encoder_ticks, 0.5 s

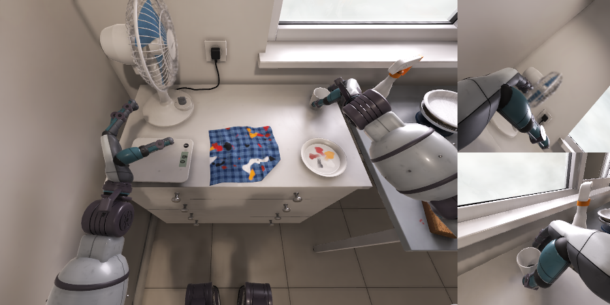R joints 44 51 -21 113 9 -62 101, 781 -377 63, 56 31 -77, 62 -77 14, 77, tips 21 10 153, 30 109 155, 6 108 155. L joints 1 13 5 136 15 -3 77, 545 215 183, 74 -67 6, -62 -71 -32, 119, tips 21 13 152, 30 -130 154, 6 -130 154. Torso joints 391. Camera 219 0 575, 52 0 -86, 0 -100 0
2549,2624,1805,3333,2149,1345,3199,77,21,10,153,30,109,155,6,108,155,2062,2198,2106,3597,2218,2019,2922,119,21,13,152,30,-130,154,6,-130,154,391

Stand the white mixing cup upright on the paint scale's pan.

2558,2600,1791,3305,2129,1360,3198,67,21,17,153,30,104,155,6,102,155,2062,2198,2106,3597,2218,2020,2923,119,21,13,152,30,-130,154,6,-130,154,391
